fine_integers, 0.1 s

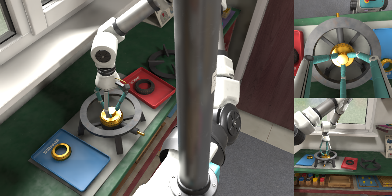R 467 -278 102, 0 0 -100, 52 86 0, 30, tips 0 -22 198, 19 9 199, -18 11 199. Base. Camera -48 271 966, 37 -58 -73, -83 -56 2
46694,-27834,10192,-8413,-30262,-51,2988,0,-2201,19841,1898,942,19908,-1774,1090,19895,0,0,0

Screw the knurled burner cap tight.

46654,-27790,10242,-8399,-30256,-37,1494,0,-906,19442,90,147,19306,-283,-224,19295,-8,-3,-1
